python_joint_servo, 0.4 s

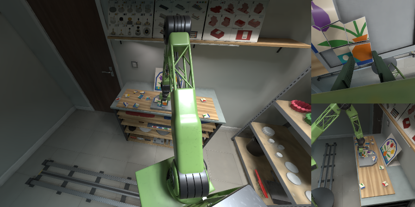R joints 16 47 120 1 12 17, 717 -189 950, 0 0 -100, -56 -83 0, 48. Torso joints 816. Base. Camera 17 167 1740, 67 -24 -70, -34 -94 0
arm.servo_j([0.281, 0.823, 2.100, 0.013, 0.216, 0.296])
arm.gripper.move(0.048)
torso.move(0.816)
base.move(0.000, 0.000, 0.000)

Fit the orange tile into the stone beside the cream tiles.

arm.servo_j([0.281, 0.837, 2.100, 0.013, 0.202, 0.295])
arm.gripper.move(0.037)
